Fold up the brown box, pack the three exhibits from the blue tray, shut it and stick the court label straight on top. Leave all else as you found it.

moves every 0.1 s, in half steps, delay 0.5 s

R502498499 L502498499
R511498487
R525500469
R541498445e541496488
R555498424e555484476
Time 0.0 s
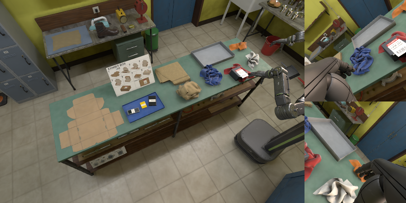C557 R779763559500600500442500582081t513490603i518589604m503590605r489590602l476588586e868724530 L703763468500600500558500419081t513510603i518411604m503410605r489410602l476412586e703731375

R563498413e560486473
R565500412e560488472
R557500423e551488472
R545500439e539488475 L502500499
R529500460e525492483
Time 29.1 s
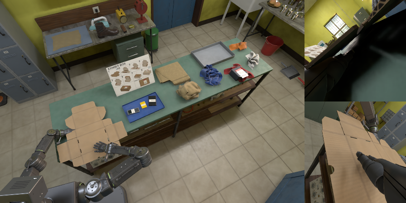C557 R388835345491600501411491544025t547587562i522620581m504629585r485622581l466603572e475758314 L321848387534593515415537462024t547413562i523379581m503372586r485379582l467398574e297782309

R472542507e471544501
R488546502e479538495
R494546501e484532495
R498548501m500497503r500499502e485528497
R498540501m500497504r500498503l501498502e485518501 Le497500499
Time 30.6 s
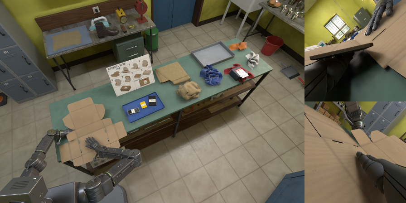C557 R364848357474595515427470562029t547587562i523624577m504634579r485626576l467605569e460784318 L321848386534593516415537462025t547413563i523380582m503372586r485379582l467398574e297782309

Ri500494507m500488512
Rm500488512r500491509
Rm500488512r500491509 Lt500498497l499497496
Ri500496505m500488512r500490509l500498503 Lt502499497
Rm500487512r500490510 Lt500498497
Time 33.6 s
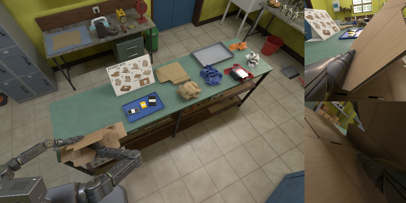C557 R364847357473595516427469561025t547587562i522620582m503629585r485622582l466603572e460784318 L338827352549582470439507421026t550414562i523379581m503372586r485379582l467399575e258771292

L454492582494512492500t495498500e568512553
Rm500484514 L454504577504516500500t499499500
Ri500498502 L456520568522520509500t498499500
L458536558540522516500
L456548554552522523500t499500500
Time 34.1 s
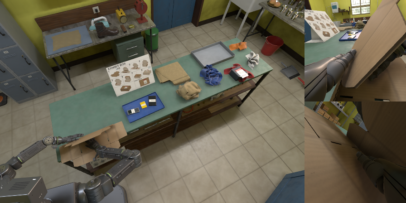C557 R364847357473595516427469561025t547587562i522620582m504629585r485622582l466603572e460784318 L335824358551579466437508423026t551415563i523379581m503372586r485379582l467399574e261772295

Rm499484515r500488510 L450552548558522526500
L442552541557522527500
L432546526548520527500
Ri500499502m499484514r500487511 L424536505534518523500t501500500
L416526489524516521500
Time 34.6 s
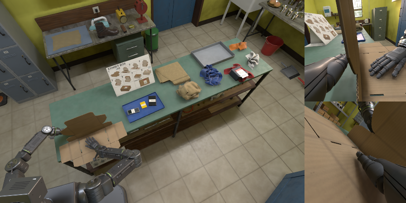C557 R364847357473595516427469561025t547587562i523620582m504629585r485622582l466603572e460784317 L325826374546582466427513432024t546413562i523379581m503372586r485379582l467399574e276774304

L412518478515520520500l500501500
Ri500496503m499483514 L417512471510524520500
Ri500496504 L428508465508528520500e470484491
Ri500497502 L447506467509526518500l500497496
Ri500499500m500483515r501488511e493514495 L468502478506518512500
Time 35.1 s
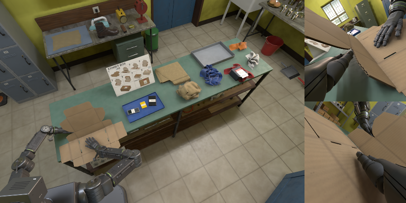C557 R364847357473595516427469561025t547587562i523620582m504629585r485621581l466603572e460784318 L312836382528596493415521451024t546413562i523379581m503372586r485379582l467398574e281776306

Ri500500499e494532480
Re494544467
Ri500501500e491548464
R502520495i500501500r500488512e488550459 Ll499498497
R502518495i500500501e487542466 L498500496501502502500
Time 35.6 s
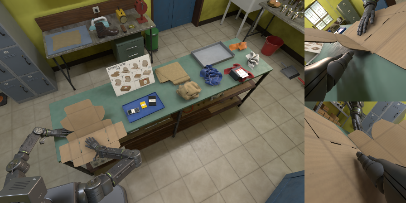C557 R364847357472595516427469561024t547587562i523619582m503629585r485621582l466603572e460784318 L295839376514599500406513469024t546413563i523379581m503372586r485379582l467401576e274775303

R502514495e489526483 L495500489503508505500
R503498496r500489511 L493502486505510504500
R504472498491498491500 L496502488504508503500
R506448508493482486500 L499500494
R515438524493454479500m499486511
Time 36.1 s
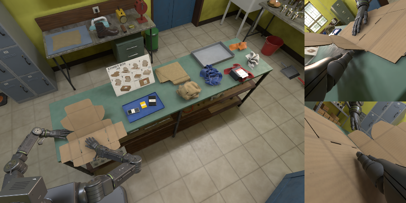C557 R364847357473595516427469561025t547587562i523621581m504629585r485622582l466603572e460793309 L293839375511599501404511473024t546413563i523379581m503372586r485379582l467399575e273774303

R521434541495430473500m500493505r500503497
R528436558497418472500m500508494r500509491e481390593
R526436563499412471500m501514488r500509491e460426575
R521436563500404473500m500514488e438454568
R519436558499402476500r500503497
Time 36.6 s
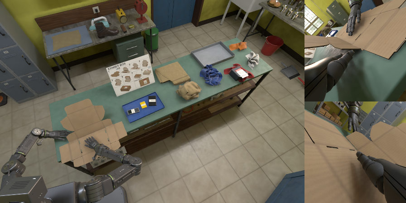C557 R364843357475596513425472560020t547587562i523620582m504619595r485613591l466603572e460793309 L292840374509600502403509478024t547413562i523379581m503372586r485379582l467399574e270774301

R512450541498426483500m500504496
R507468521
R503486505498484496500
hold
hold
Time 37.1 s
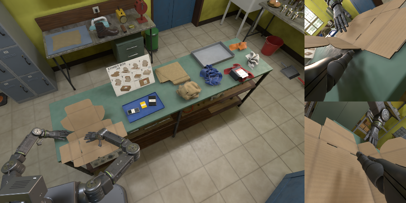C557 R370831368493600502401493509023t547587562i523620582m504625590r485620583l467603572e456774326 L292840374509600502403509478024t547413562i523379581m503372586r485379582l467399574e270774301

hold
Rt502499501i500499501
Rt514486508i498493507m500496504r500499501
Rt518462524i497484515m500486512r501493507l501498503
Rt503438536i496478517m500473516r503485513l504493508
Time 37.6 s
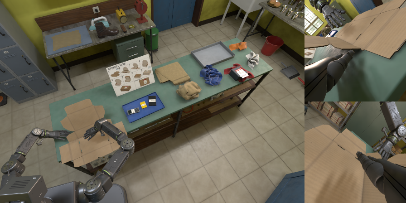C557 R372825373500600500403500476025t547587562i523620582m504629586r485622582l467603572e448771333 L292840374509600502403509478024t547413562i523379581m503372586r485379582l467399574e270774301

Rt468424535i497479514m500471514r504478515l508488512
Rt450435520i498483509m500475507r503477513l508487511
Rt459461506m500486503l506492506
Rt479481497r501490504l503496503
Rt492493498r500496501
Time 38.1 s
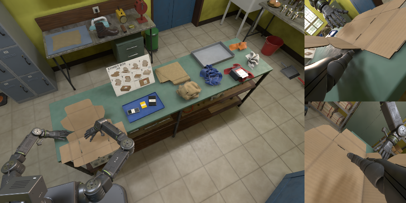C557 R372825373500600500403500476036t563566576i520610592m504620594r486618586l467602573e448771333 L292840374509600502403509478024t547413562i523379581m503372586r485379582l467399574e270774301

R501508497 L503502492501502502500
R503532496 L506508481500504504500
R503554496500498500500 L510514472498504505500
R504566494 L515516468498504505500
R502558495 L514510466500504504500
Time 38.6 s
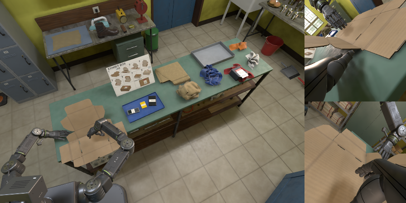C557 R372825373500600500403500476081t515492604i518588605m504590605r489591602l476589585e448771333 L292840374509600502403509478024t547413562i523379581m503372586r485379582l467399574e270774301

R503538496502498499500 L512496462499502503500m500499500
R503522496 L513482455498498501500m501500500
L519472450498492501500m502501502
Rm500499502 L528466445500486500500m501501501
L541464445499480498500e446468451
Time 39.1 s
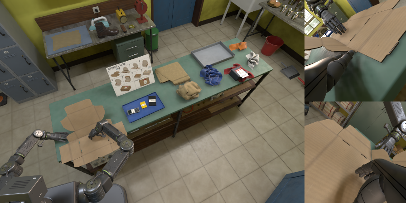C557 R372833373500600499403500475081t513490603i518588605m504590605r489590602l477588585e447775332 L294842370506600501402506480024t547413562i523379581m503371585r485379582l467399574e267774298

L551466447499474498500
L560472451499466498500
Rt499501500i500502499m500499503 L566476457499458498500i501499499
L571480463501452497500
L577484470501446497500
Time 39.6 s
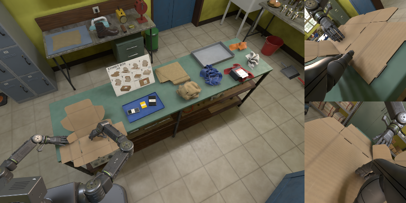C557 R372835373498600500403498475081t513489603i518588605m504590604r489590602l477588585e447776331 L298838360504600502403504475024t547413562i522380582m504371586r485379582l467399574e257772290

Ri500502499 L581490474500444496500m500499499
Rm499499503 L583494482500442496500
L584498493500440496500m501498498
L581502505501438497500
L578508516502438499500
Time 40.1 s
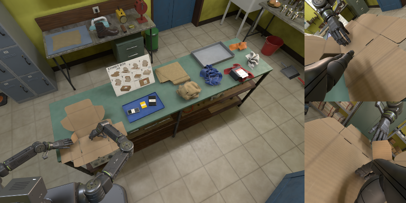C557 R372835373497600500403498475081t513489603i518587605m504590605r489590602l477588585e447777331 L311833350502600503415504448024t547413562i523379581m503372587r485379582l467399574e249764283

L573514523502438499500m501498497
Rt500501500 L567520529502440499500
L552520527502452499500
L530514518503470501500m500501500
Rt500502500 L499502503501496502500e505500504
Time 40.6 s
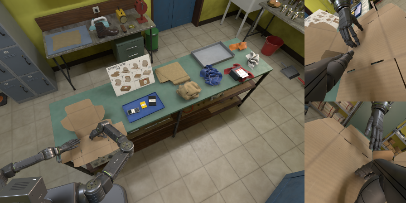C557 R372835373497600500403497475081t513489603i517586605m503590605r489590602l477588585e447777331 L327832347503600503441504419025t547413562i523379581m504371586r485379582l467399574e252769286

L465488480501524502500e458468479
Rt500503501 L437478465500542500500m499501501e426446457
Rt500504501m499497501 L417476457500546500500e415438440
Rt500505501 L413484462499540498500m499501502e422440437
Rt500506501 L420492471499530498500m500501502
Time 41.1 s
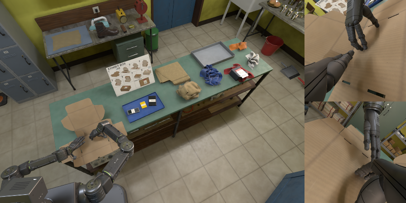C557 R373835373497600500403497475081t513490603i517586605m503591606r489590602l477588585e447777331 L340835352502600505476505403025t547413562i523379581m504370584r485379582l467399574e266782293

Rt500505501 L439500473499520498500m500500501
Rt500504501m499497502 L464506465
L488512450502504499500
Rm499496502 L504514437505502497500l500501500
L517514428508500494500
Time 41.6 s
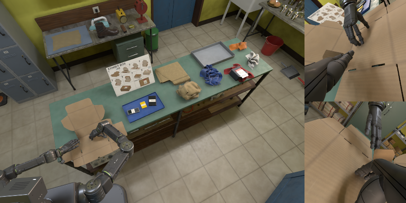C557 R372835373497600500403497475081t513490603i517586605m503591605r489590602l477588585e447777331 L326832345502600506451506413025t547413562i523379581m503371585r485379582l467398574e253773285

L531514421513500491500
L550516414519500488500l499497496
L565518408523500484500
L574522408527500482500e518574434
Rt499504500 L577524418528500481500
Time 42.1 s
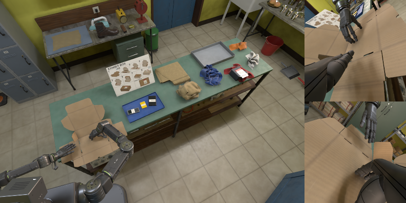C557 R372835373497600500403498475081t513490603i517586605m503590605r489590602l477588585e446777331 L321833335504600508445509417025t547413562i523379581m503371586r485379582l467399575e246771274

L578526428528500481500
Rt500504501m500496503 L579530439528498481500l500498497
Rt500503501 L582536449528498481500
L585540456528496481500
L575536466524496485500
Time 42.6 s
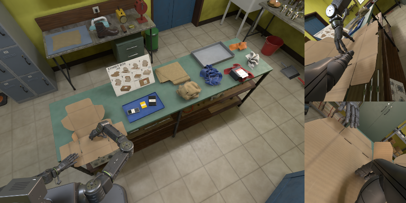C557 R372835373497600500403498475081t513490603i517586605m503590605r489590602l477588585e446777331 L333837317514596523447527419025t547413562i523379581m503371586r485379582l467399575e246783261

Rm499496502 L549524477515498490500
hold
hold
hold
R501520497
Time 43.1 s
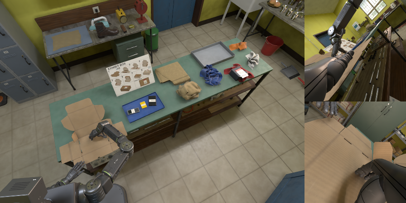C557 R372835373497600500403497475081t513491603i517587605m503590605r489590602l477588585e446777331 L351844306526587542454550426025t547413562i523379581m503371586r485379582l467399574e257801248

Rm500496502
hold
L499502503
L500502504
Rm500495502
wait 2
Rt501503500
hold
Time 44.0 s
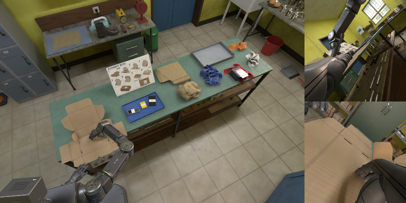C557 R372835373497600500403497475081t512491603i517587605m503590605r489590602l477588585e447777331 L355846304529584547456555429025t547413562i523379581m503371586r485379582l467399574e262806243

Rt501504501
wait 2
L521516498509500495500e522516495
Rm501495503 L544534498518498491500e547534487
L555556503524498485500e567546486
Rt501503501 L554570508526498484500e571546495
L542570512520500487500
L531560516515502490500
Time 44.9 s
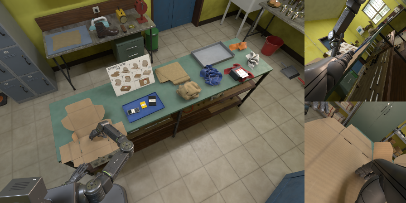C557 R372835373497600500403498475081t513491603i518588605m503590605r489590602l477588585e446777331 L355846304529584547456555429025t547413562i523379581m503371586r485379582l467399574e263806243

Rm500494502 L508542529509504495500
L489524544504506498500
L478510554
L476502553500504500500
L484488540498502501500
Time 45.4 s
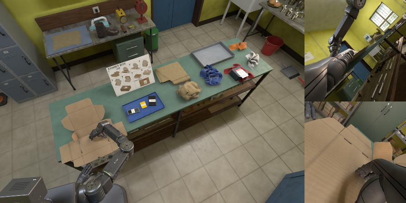C557 R372835373497600501403497475081t513491603i518588605m503590605r489590602l477588585e446777331 L365857306535573559463569438025t547413562i523379581m503371586r485379582l467399574e275814242

L494472523495500503500
Rt502503500 L499450507488498506500
L496430497481494512500e477490487
L493416495474492516500e469482509
Rt501503501 L490412498467492519500e466474542
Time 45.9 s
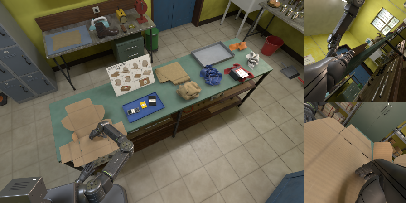C557 R372835373497600500403497475081t513491603i518588605m503590605r489590602l477588585e446777331 L365862314539569561462572442025t547413562i523379581m503371586r485379582l467399574e277815249

L485412506460494523500m500498498e467468571
L480416515456496525500m500498497r499495495e472462591
L473424527459502526500m500499499r499494494l499495494
Rt502503501m502494502 L467430542461506525500r498494494l498494492
L460444554464508523500r498495494l497494492
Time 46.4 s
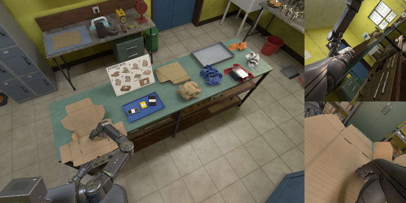C557 R372835373497600501403498475081t513491603i518588605m503590605r489590602l477588585e446777331 L363852317533577555460563434024t547413562i523379581m504373587r486382585l467399574e273813248

Rm503493502 L456458563468510521500l497495492
L457476565472512519500r498497496l496495493
Rm504493502 L460488561475512517500r499498497l496496493
L471496544483508511500l496497494
Rt501502500m504492502 L487498523493502504500r499499498l496498494
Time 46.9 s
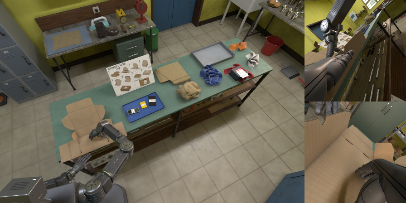C557 R372835373498600501403498475081t513492603i518588605m501591605r489590602l477588585e446777331 L358836319517594529453534418025t547413562i523379581m504370585r486379583l469401576e267805266

L506498490504494495500r498500500
L524500463515488490500r497501501l499500498e507532470
Rm504492503 L533508442520492485500l502501502
Rt500502500m504491503 L535518437521498485500
L530534440521504485500r498503503l502502504
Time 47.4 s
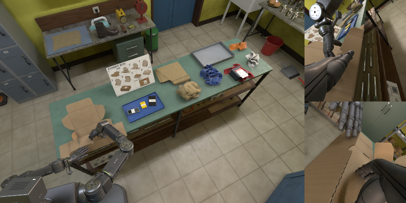C557 R372835373498600501403498475081t514492603i518588605m502591605r489590602l477588585e446776332 L350831330505599509443510419025t547413562i523379581m504371585r486376580l467397572e263792281

L524544447520506487500r501501502l501502504
Rm504490503 L510544459515506490500l501504506
L493538470509506491500
Rm505490503 L463536472504508494500r501500500l500506509
L437538469502512495500r500499498l499507510
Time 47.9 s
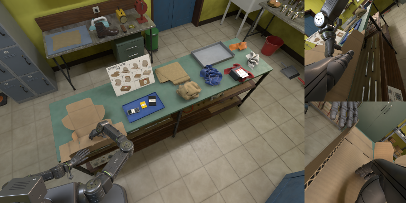C557 R372835373498600501403498475081t514492603i518588605m503591605r489590602l477588585e446776331 L354831323512598518446522419025t547413562i523379581m504371585r484377580l466395568e264798275

Rm505489503 L418540463500512496500l497508511e430444439
Rm505488502 L410542465499514494500r500499498l495510513
L405542473495514496500r500499499l495511515
Rt499501501m505488502 L408534482497516495500l497506506
L419526488498516496500l499499499
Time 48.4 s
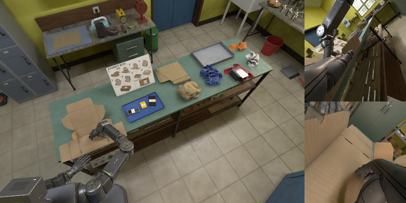C557 R372835373498600501403498476081t513492603i518588605m502591605r489590602l477588585e446777331 L356837315520593530444537426025t547413562i523379581m504371585r485378582l471390562e262802261

L432522490499514498500r500498498
Rt497503500 L456514493499510498500l500497497
hold
Rt497503500m504489503
hold
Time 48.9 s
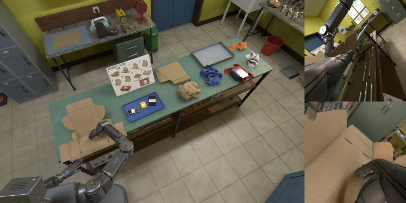C557 R372835373497600500403498476081t515491603i518588605m504590605r489590602l477588585e446777331 L338844309527592530437540434025t547413562i523379581m504371585r485379583l467400575e248790248

hold
Rt496502501
hold
Rt496503500 L503500501
L504500500
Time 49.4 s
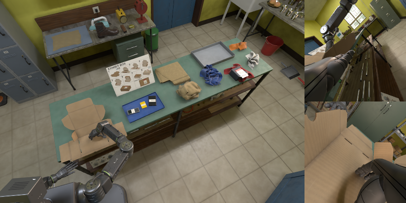C557 R372835373498600501403498476081t514491603i518588605m504590605r489590602l477588585e446776331 L329847307530591528433541438025t547413562i523379581m504371585r485378582l466397572e244784244

hold
hold
Rm504488502
hold
Rm504487502
hold
